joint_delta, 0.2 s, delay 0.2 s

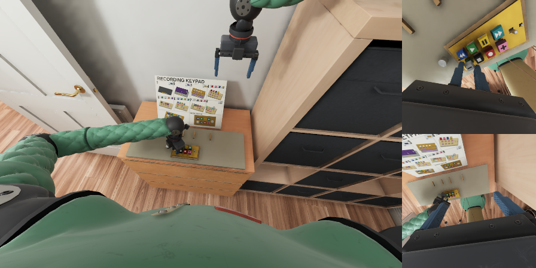R joints 127 30 -126 120 113 -63 74, 637 -61 461, 0 0 -100, 0 -100 0, 110. L joints 39 49 -75 124 52 -95 24, 492 186 59, -10 10 -99, -73 -68 0, 24. Torso joints 839. Camera 133 9 804, 54 5 -84, 10 -100 0

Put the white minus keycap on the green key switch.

L497498497491496506494497
